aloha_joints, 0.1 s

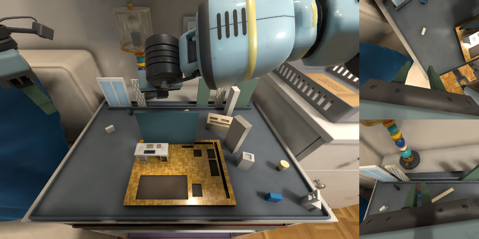R joints 150 6 -110 92 -109 58 86, 610 71 147, 68 20 -71, 23 -97 -5, 11. L joints -28 121 85 105 -70 104 5, 473 323 196, 1 -1 -100, -68 -74 0, 45. Torso joints 318. Base. Head 0 45. Camera 223 0 391, 71 0 -71, 0 -100 0
[-0.494, 2.107, 1.485, 1.830, -1.230, 1.822, 0.086, 0.41, 2.626, 0.098, -1.921, 1.610, -1.897, 1.019, 1.495, 0.10, 0.318, 0.000, 0.000, 0.000, 0.000, 0.787]

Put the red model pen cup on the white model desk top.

[-0.494, 2.107, 1.485, 1.830, -1.231, 1.822, 0.086, 0.41, 2.670, 0.204, -1.837, 1.833, -1.921, 0.997, 1.499, 0.09, 0.318, 0.000, 0.000, 0.000, 0.000, 0.786]
